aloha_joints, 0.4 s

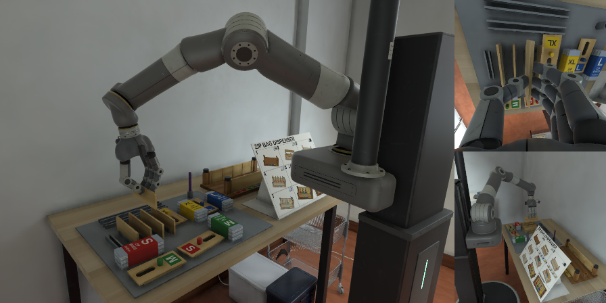R joints -79 59 -44 73 8 80 92, 464 494 163, 3 -19 -98, 18 -97 19, 0, tips 0 -13 175, 30 10 178, 0 10 177, -30 10 178. Torso joints 763. Base. Camera -404 749 493, 81 -54 -24, -55 -84 2
[-1.375, 1.034, -0.768, 1.277, 0.137, 1.402, 1.610, 0.00, 0.000, -0.013, 0.175, 0.030, 0.010, 0.178, 0.000, 0.010, 0.177, -0.030, 0.010, 0.178, 0.763, 0.000, 0.000, 0.000]

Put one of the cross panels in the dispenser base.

[-1.309, 0.889, -0.805, 1.552, 0.154, 1.242, 1.459, 0.00, 0.000, 0.008, 0.165, 0.030, -0.002, 0.173, 0.000, 0.000, 0.173, -0.030, -0.001, 0.173, 0.764, 0.000, 0.000, 0.000]
